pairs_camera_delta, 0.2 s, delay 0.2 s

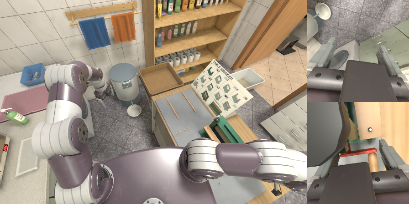R 557 381 764, -16 21 96, 92 -32 22, 92. L -293 -14 828, 0 55 84, -32 79 -52, 94. Base. Camera 1810, 0 -56 -83

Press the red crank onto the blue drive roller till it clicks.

R: position x=+2 y=+2 z=-8 rotation rx=+0.0 ry=+0.1 rz=+0.0 grip=+1 | L: position x=+0 y=+0 z=-1 rotation rx=+0.1 ry=+0.0 rz=+0.0 | base forward=+0 left=+0 turn_left=+0.0
